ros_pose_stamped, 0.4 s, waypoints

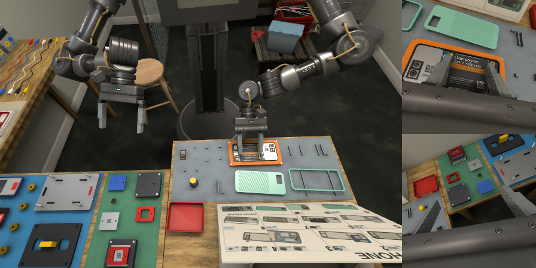R 541 -292 206, 74 -19 -64, -24 -97 1, 110. L 567 110 31, 80 -4 -60, -4 -100 0, 60. Camera 874 -42 675, -52 -3 -85, 5 100 -6
right_pose: {position: {x: 0.5408, y: -0.2923, z: 0.2063}, orientation: {x: 0.900, y: -0.107, z: 0.419, w: 0.053}}
right_gripper: {position: 0.1095}
left_pose: {position: {x: 0.5668, y: 0.1098, z: 0.0311}, orientation: {x: 0.893, y: -0.019, z: 0.449, w: 0.011}}
left_gripper: {position: 0.0600}

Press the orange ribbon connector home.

right_pose: {position: {x: 0.5429, y: -0.2917, z: 0.2064}, orientation: {x: 0.900, y: -0.107, z: 0.419, w: 0.053}}
left_pose: {position: {x: 0.5790, y: 0.1275, z: 0.0424}, orientation: {x: 0.888, y: -0.107, z: 0.444, w: 0.042}}
